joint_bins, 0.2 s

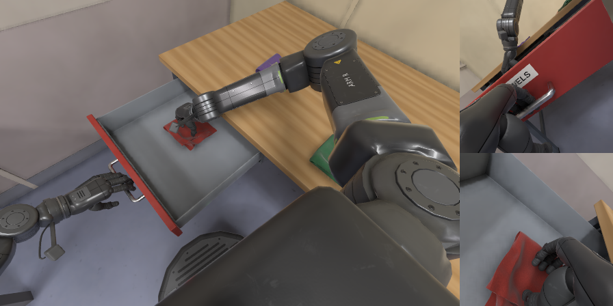R joints 87 44 -115 99 33 -44 80, 538 -193 685, 1 0 -100, 99 15 1, 41, tips 15 19 124, 21 74 125, 4 75 125, -13 75 122, -27 77 110. L joints 37 45 -56 92 112 -43 -77, 424 93 672, 6 -42 -91, -13 90 -42, 56, tips 15 -11 124, 21 -82 126, 4 -82 125, -13 -83 122, -28 -85 109. Torso joints 212. Base. Head -34 54. Camera 110 -41 1281, 38 -33 -87, -56 -83 7

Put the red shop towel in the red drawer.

129 129 128 126 131 131 125 106 128 128 128 128 128 128 128 128 128 128 128 128 128 128 128 128 128 128 128 128 128 128 150 128 128 128 128 128 128 128 128 128 128 128 128 128 128 128 128 128 128 128 128 128
